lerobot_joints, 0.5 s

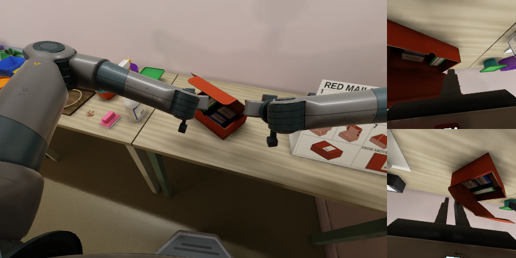R joints 94 42 -104 138 -150 89 -77, 621 -174 942, 81 -1 -59, 3 100 2, 18. L joints 92 26 -105 124 -150 89 -74, 664 69 916, 81 0 -59, -1 100 -1, 0. Torso joints 629. Base. Camera 133 9 1351, 64 7 -76, 11 -99 0
{"right_j1.pos": 93.6, "right_j2.pos": 42.3, "right_j3.pos": -104.0, "right_j4.pos": 137.6, "right_j5.pos": -150.2, "right_j6.pos": 89.2, "right_j7.pos": -77.1, "right_grip.pos": 14, "left_j1.pos": 91.9, "left_j2.pos": 25.8, "left_j3.pos": -105.3, "left_j4.pos": 124.0, "left_j5.pos": -150.0, "left_j6.pos": 89.4, "left_j7.pos": -73.7, "left_grip.pos": 0, "t1.pos": 629.5, "forward.pos": 0.0, "left.pos": 0.0, "turn_left.pos": 0.0}

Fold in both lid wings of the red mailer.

{"right_j1.pos": 99.9, "right_j2.pos": 49.7, "right_j3.pos": -96.9, "right_j4.pos": 129.9, "right_j5.pos": -125.2, "right_j6.pos": 77.6, "right_j7.pos": -79.8, "right_grip.pos": 16, "left_j1.pos": 91.9, "left_j2.pos": 25.7, "left_j3.pos": -105.3, "left_j4.pos": 123.9, "left_j5.pos": -150.0, "left_j6.pos": 89.4, "left_j7.pos": -73.7, "left_grip.pos": 0, "t1.pos": 629.6, "forward.pos": 0.0, "left.pos": 0.0, "turn_left.pos": 0.0}
